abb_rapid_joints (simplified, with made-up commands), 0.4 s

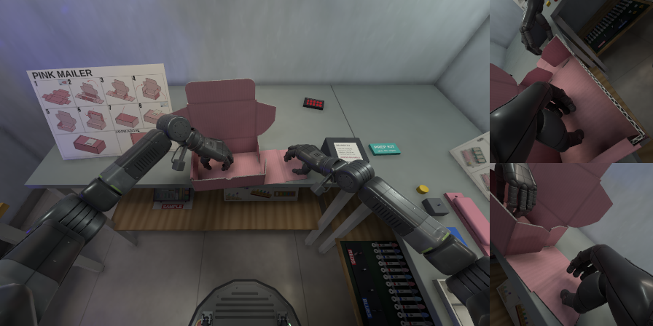R joints 24 43 -38 99 51 -28 -1, 521 -165 805, 32 29 -90, 76 48 43, 31, tips 15 27 123, 21 72 125, 4 73 125, -13 73 122, -27 75 109. L joints 48 26 -48 80 70 -71 -57, 517 96 799, 14 6 -99, -4 100 6, 34, tips 15 -21 124, 20 -69 124, 4 -72 125, -12 -72 121, -27 -75 109. Torso joints 294. Base. Head 0 50. Camera 87 -1 1378, 61 0 -79, 0 -100 0
T_ROB_R: MoveAbsJ [23.9,43.3,-38.4,99.1,50.9,-27.7,-0.6], v10, fine, tool0;
T_ROB_R: g_MoveTo 30.9;
T_ROB_R: Set_thumb [14.6,26.5,123.5];
T_ROB_R: Set_index [20.7,72.3,125.0];
T_ROB_R: Set_middle [4.0,72.5,125.0];
T_ROB_R: Set_ring [-12.7,72.6,121.5];
T_ROB_R: Set_little [-27.2,74.5,109.4];
T_ROB_L: MoveAbsJ [47.8,25.8,-47.6,79.6,70.3,-71.5,-57.1], v10, fine, tool0;
T_ROB_L: g_MoveTo 34.4;
T_ROB_L: Set_thumb [15.1,-21.3,124.2];
T_ROB_L: Set_index [19.9,-69.3,124.3];
T_ROB_L: Set_middle [4.2,-72.1,125.0];
T_ROB_L: Set_ring [-12.5,-72.5,121.2];
T_ROB_L: Set_little [-27.4,-74.7,109.3];
Set_torso [293.9];
Set_base [0.0,0.0,0.0];
Set_head [-0.1,49.9];

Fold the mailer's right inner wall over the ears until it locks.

T_ROB_R: MoveAbsJ [13.6,47.1,-32.3,109.2,44.0,-24.6,5.6], v150, fine, tool0;
T_ROB_R: g_MoveTo 43.0;
T_ROB_R: Set_thumb [15.3,14.2,124.9];
T_ROB_R: Set_middle [4.1,72.7,125.0];
T_ROB_R: Set_little [-27.3,74.5,109.5];
T_ROB_L: MoveAbsJ [47.7,25.7,-48.5,79.3,71.0,-72.6,-59.5], v30, fine, tool0;
T_ROB_L: g_MoveTo 37.6;
T_ROB_L: Set_thumb [15.3,-21.4,124.2];
T_ROB_L: Set_index [22.9,-76.3,126.3];
T_ROB_L: Set_middle [4.2,-71.5,125.2];
T_ROB_L: Set_little [-27.3,-74.4,109.3];
Set_base [-0.2,-0.1,0.0];
Set_head [-0.3,49.9];
